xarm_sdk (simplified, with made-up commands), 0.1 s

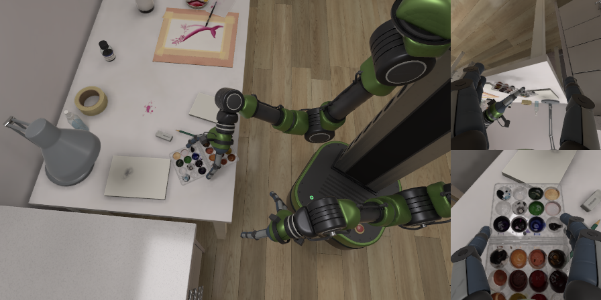R 463 -560 54, 59 -31 -75, -41 -91 5, 117, tips 0 -67 146, 12 63 148, -12 71 146. L 514 -285 100, -9 -55 -83, 100 -8 -6, 126, tips 0 75 146, 12 -74 147, -12 -75 146. Camera 708 -269 982, -32 -24 -92, -59 81 -1
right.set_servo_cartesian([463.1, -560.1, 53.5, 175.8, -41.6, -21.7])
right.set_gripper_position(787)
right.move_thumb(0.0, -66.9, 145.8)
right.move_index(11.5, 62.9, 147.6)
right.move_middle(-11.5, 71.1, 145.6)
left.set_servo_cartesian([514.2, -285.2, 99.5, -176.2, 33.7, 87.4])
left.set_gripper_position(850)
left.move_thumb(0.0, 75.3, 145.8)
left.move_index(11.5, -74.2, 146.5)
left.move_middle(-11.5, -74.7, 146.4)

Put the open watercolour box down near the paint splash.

right.set_servo_cartesian([441.8, -609.6, 67.3, 175.9, -41.6, -27.8])
right.set_gripper_position(690)
right.move_thumb(0.0, -46.8, 149.4)
right.move_index(11.5, 48.0, 149.6)
right.move_middle(-11.5, 48.3, 150.6)
left.set_servo_cartesian([514.3, -285.4, 99.3, -176.2, 33.7, 87.4])
left.move_index(11.5, -74.5, 146.9)
left.move_middle(-11.5, -74.3, 146.6)
